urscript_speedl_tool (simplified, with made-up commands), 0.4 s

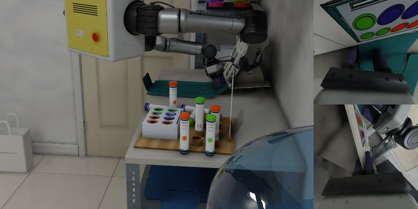R 397 527 2022, -8 34 94, -89 -45 9, 4. L 317 644 2106, 34 92 -18, -45 -1 -89, 45. Base. Camera 1528, 0 34 94, 100 0 0

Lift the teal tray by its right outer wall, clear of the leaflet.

right: speedl(in_tool([-0.001, 0.001, -0.001, 0.00, 0.00, 0.00]), a=5)
right: rq_move(255)
left: speedl(in_tool([0.000, 0.000, 0.000, 0.00, 0.00, 0.00]), a=5)
left: rq_move(133)
set_base([0.000, 0.000, 0.000])
